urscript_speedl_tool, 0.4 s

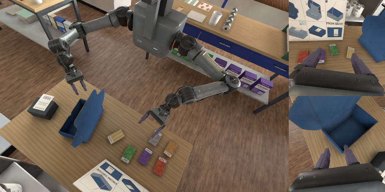R -319 789 515, 33 81 -49, -74 -10 -66, 46. L 102 744 265, -60 57 -56, -68 0 73, 94. Base. Camera 944, 10 84 54, 99 -12 0

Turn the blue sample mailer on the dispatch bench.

speedl(in_tool([0.041, -0.016, 0.062, 0.45, -0.16, -0.50]), a=5) # right
rq_move(131) # right
speedl(in_tool([0.000, 0.000, 0.000, 0.00, 0.00, 0.00]), a=5) # left
rq_move(0) # left
set_base([0.000, 0.000, 0.000])
